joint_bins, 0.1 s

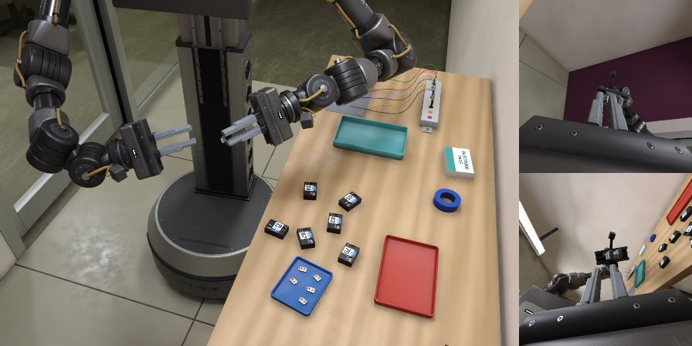R joints 50 1 -53 51 -66 51 -108, 482 132 208, -36 91 23, 38 37 -85, 17. L joints -7 44 -6 128 -29 -5 -72, 465 215 207, 68 -72 -14, -28 -42 86, 10. Torso joints 786. Camera 1172 436 803, -71 -16 -69, -22 98 -1

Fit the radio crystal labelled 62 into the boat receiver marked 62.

128 124 128 127 130 126 130 40 127 129 128 129 128 132 127 17 128
